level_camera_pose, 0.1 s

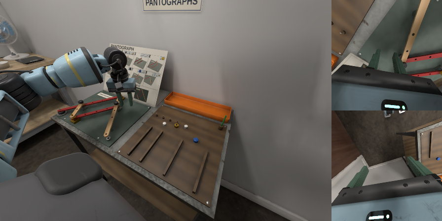R 301 185 5, 0 100 0, -83 0 56, 110. L -190 343 479, 0 100 0, -100 0 -2, 34. Base. Head 34 39. Camera 413, 0 63 78, 100 0 0
R575546251500600500417500556110 L453586370500600500400500498034 B500500500 E500500

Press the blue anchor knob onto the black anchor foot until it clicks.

L465586363500600499400500496034
